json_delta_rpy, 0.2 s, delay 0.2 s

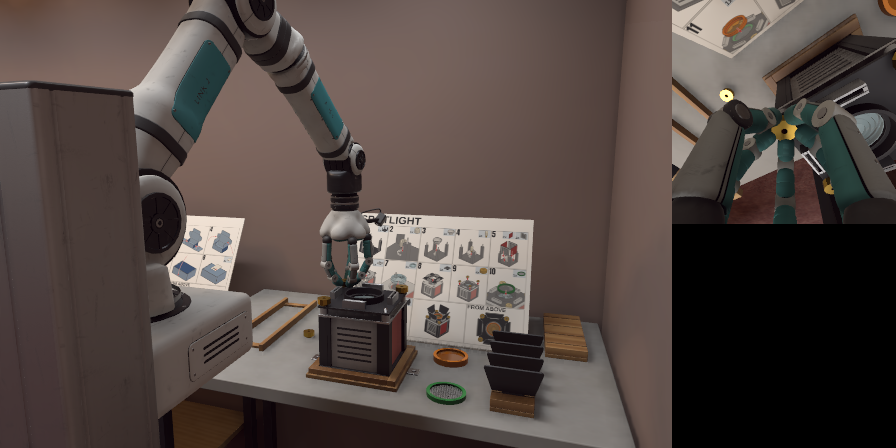R 607 -74 960, 0 0 -100, -100 -4 0, 19, tips 0 -17 146, 16 -8 146, 13 13 146, -9 15 146, -17 -3 146. Base. Camera -399 -443 1262, 92 36 -17, 36 -93 -1

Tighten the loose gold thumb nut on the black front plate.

{"arm": {"position": {"x": 0.1, "y": -0.4, "z": -0.1}, "rotation": {"roll": 0.0, "pitch": 0.0, "yaw": 3.1}, "grip": 0.14, "thumb": {"thumb_x": 0.0, "thumb_y": -1.3, "thumb_z": -0.5}, "index": {"index_x": 1.5, "index_y": -0.4, "index_z": -0.5}, "middle": {"middle_x": 0.3, "middle_y": 1.3, "middle_z": 0.2}, "little": {"little_x": -1.4, "little_y": -0.2, "little_z": 0.3}}}
